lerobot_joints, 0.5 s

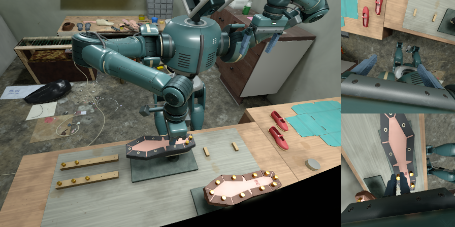R joints 116 41 -109 95 -71 87 -39, 483 -197 1080, 1 0 -100, -100 1 -1, 10. L joints 152 51 -99 120 -36 104 -107, 245 187 1261, 0 0 -100, 0 -100 0, 110. Torso joints 421. Base. Camera 775 -298 1541, -65 20 -73, 22 97 7
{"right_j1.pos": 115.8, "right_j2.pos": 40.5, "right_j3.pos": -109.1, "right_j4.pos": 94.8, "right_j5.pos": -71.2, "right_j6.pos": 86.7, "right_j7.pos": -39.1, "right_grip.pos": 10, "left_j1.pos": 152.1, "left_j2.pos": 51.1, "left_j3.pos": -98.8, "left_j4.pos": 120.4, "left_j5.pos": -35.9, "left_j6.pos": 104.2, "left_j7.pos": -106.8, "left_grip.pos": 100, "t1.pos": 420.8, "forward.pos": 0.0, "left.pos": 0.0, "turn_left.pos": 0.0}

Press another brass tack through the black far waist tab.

{"right_j1.pos": 115.2, "right_j2.pos": 38.6, "right_j3.pos": -108.5, "right_j4.pos": 93.7, "right_j5.pos": -71.0, "right_j6.pos": 86.3, "right_j7.pos": -38.1, "right_grip.pos": 0, "left_j1.pos": 152.0, "left_j2.pos": 51.2, "left_j3.pos": -98.8, "left_j4.pos": 120.4, "left_j5.pos": -35.9, "left_j6.pos": 104.1, "left_j7.pos": -106.8, "left_grip.pos": 100, "t1.pos": 420.8, "forward.pos": 0.0, "left.pos": -0.2, "turn_left.pos": 0.0}
